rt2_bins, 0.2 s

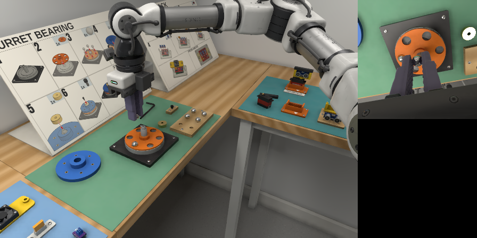R 740 5 93, 0 -1 -100, 5 -100 1, 14. Base. Camera 311 434 453, 48 -69 -53, -82 -57 0

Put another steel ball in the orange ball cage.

0 133 135 107 128 128 128 254 128 128 128
